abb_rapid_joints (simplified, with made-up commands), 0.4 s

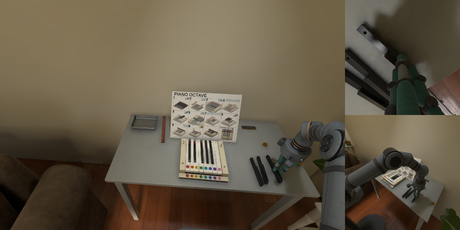R joints 87 -63 59 71 -15 59 -44, 495 -344 37, 0 1 -100, 6 -100 -1, 18. Torso joints 738. Base. Camera 23 176 800, 74 6 -67, 8 -100 0
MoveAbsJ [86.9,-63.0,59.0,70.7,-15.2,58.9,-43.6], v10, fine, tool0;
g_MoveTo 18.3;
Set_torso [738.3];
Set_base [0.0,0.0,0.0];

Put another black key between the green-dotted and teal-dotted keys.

MoveAbsJ [85.8,-61.8,53.9,71.8,-16.8,63.7,-45.0], v100, fine, tool0;
g_MoveTo 10.8;
Set_base [0.1,0.0,0.0];
